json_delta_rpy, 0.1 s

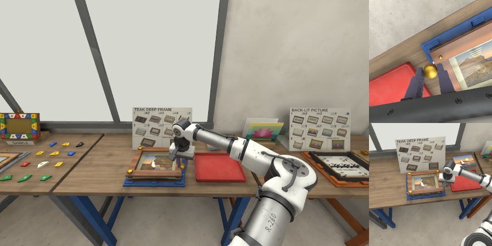R 709 15 108, 0 0 -100, 24 97 0, 26. Base. Camera 260 1 621, 86 1 -51, 1 -100 0

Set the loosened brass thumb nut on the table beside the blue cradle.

{"arm": {"position": {"x": -0.1, "y": -10.0, "z": -1.9}, "rotation": {"roll": -0.1, "pitch": -0.1, "yaw": -11.2}, "grip": 0.19}}
